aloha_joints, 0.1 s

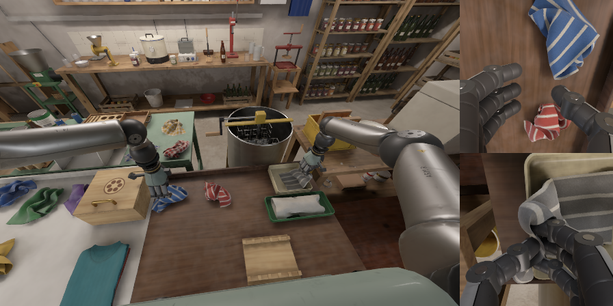R joints 82 44 -114 51 -64 12 9, 599 -492 90, 0 -2 -100, -4 100 -2, 0, tips 0 -5 143, 23 2 145, 0 12 148, -23 0 144. L joints 97 42 -112 104 -72 1 -29, 507 231 186, -1 0 -100, 100 -1 -1, 32, tips 0 26 145, 23 -24 147, 0 -24 146, -23 -24 147. Torso joints 849. Base. Camera 136 -10 776, 68 -7 -73, -11 -99 0
[1.689, 0.740, -1.951, 1.817, -1.263, 0.017, -0.514, 0.25, 0.000, 0.026, 0.145, 0.023, -0.024, 0.147, 0.000, -0.024, 0.146, -0.023, -0.024, 0.147, 1.438, 0.773, -1.984, 0.887, -1.112, 0.213, 0.149, 0.00, 0.000, -0.005, 0.143, 0.023, 0.002, 0.145, 0.000, 0.012, 0.148, -0.023, 0.000, 0.144, 0.849, 0.000, 0.000, 0.000]

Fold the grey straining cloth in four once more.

[1.689, 0.740, -1.951, 1.818, -1.263, 0.017, -0.514, 0.26, 0.000, 0.026, 0.145, 0.023, -0.024, 0.146, 0.000, -0.024, 0.146, -0.023, -0.024, 0.147, 1.444, 0.778, -1.982, 0.898, -1.117, 0.209, 0.152, 0.00, 0.000, 0.001, 0.140, 0.023, 0.002, 0.145, 0.000, 0.002, 0.144, -0.023, 0.000, 0.144, 0.849, 0.000, 0.000, 0.000]
